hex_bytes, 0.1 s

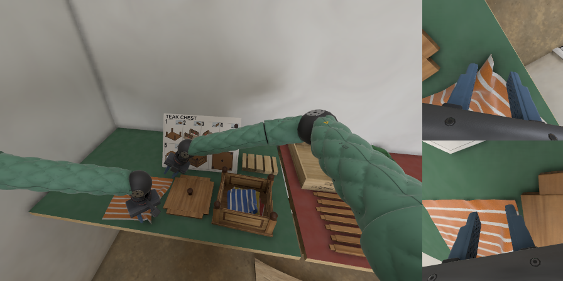R -209 679 620, -51 85 8, 84 52 -14, 33. L -258 678 388, -8 100 2, -82 -5 -57, 38. Camera 727, 0 60 80, 100 0 0

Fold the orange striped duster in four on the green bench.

7F378D7BD76C7FD806A317D684A78982E82189A9B3
